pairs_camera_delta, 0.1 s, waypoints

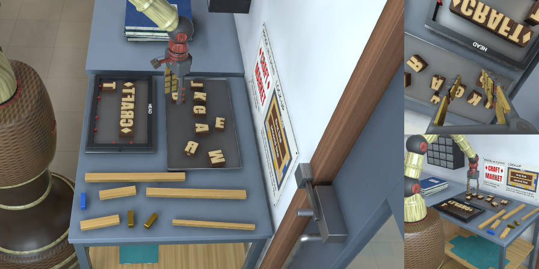R -96 -145 1543, -11 63 77, -51 -70 51, 57. Base. Camera 1197, 9 -63 -77

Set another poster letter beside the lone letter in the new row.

position x=+153 y=+57 z=-14 rotation rx=-3.9 ry=+23.5 rz=+27.0 | base forward=+0 left=+0 turn_left=+0.0
